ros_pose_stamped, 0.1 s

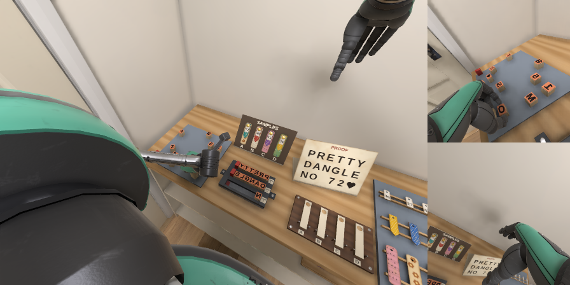R 552 52 1225, 0 0 -100, 100 0 0, 96, tips 15 -12 123, 21 106 124, 4 106 125, -13 107 122, -28 104 102. L 334 324 844, 26 1 -97, 3 -100 0, 15, tips 15 -25 124, 16 -67 126, 6 -43 74, -10 -40 66, -21 -39 60. Base. Head 37 46. Camera 83 49 1390, 52 42 -74, 60 -80 -3
right_pose: {position: {x: 0.5525, y: 0.0519, z: 1.2246}, orientation: {x: -0.707, y: -0.708, z: 0.000, w: 0.001}}
right_gripper: {position: 0.0960}
right_thumb: {thumb_x: 0.0150, thumb_y: -0.0120, thumb_z: 0.1231}
right_index: {index_x: 0.0211, index_y: 0.1056, index_z: 0.1242}
right_middle: {middle_x: 0.0040, middle_y: 0.1063, middle_z: 0.1253}
right_ring: {ring_x: -0.0125, ring_y: 0.1067, ring_z: 0.1216}
right_little: {little_x: -0.0281, little_y: 0.1044, little_z: 0.1022}
left_pose: {position: {x: 0.3336, y: 0.3243, z: 0.8439}, orientation: {x: -0.991, y: -0.017, z: -0.130, w: 0.002}}
left_gripper: {position: 0.0150}
left_thumb: {thumb_x: 0.0151, thumb_y: -0.0251, thumb_z: 0.1242}
left_index: {index_x: 0.0155, index_y: -0.0668, index_z: 0.1255}
left_middle: {middle_x: 0.0062, middle_y: -0.0433, middle_z: 0.0742}
left_ring: {ring_x: -0.0097, ring_y: -0.0403, ring_z: 0.0659}
left_little: {little_x: -0.0210, little_y: -0.0393, little_z: 0.0596}
base: {forward: 0.0000, left: 0.0000, turn_left: 0.000}
head: {pan: 0.649, tilt: 0.801}

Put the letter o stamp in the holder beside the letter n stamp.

right_pose: {position: {x: 0.5523, y: 0.0518, z: 1.2247}, orientation: {x: -0.707, y: -0.708, z: 0.000, w: 0.001}}
left_pose: {position: {x: 0.3337, y: 0.3244, z: 0.8385}, orientation: {x: -0.991, y: -0.017, z: -0.130, w: 0.002}}
left_gripper: {position: 0.0091}
left_thumb: {thumb_x: 0.0151, thumb_y: -0.0291, thumb_z: 0.1242}
left_index: {index_x: 0.0155, index_y: -0.0618, index_z: 0.1255}
left_middle: {middle_x: 0.0062, middle_y: -0.0436, middle_z: 0.0739}
left_ring: {ring_x: -0.0097, ring_y: -0.0403, ring_z: 0.0660}
left_little: {little_x: -0.0217, little_y: -0.0394, little_z: 0.0590}
base: {forward: -0.0001, left: 0.0000, turn_left: 0.000}
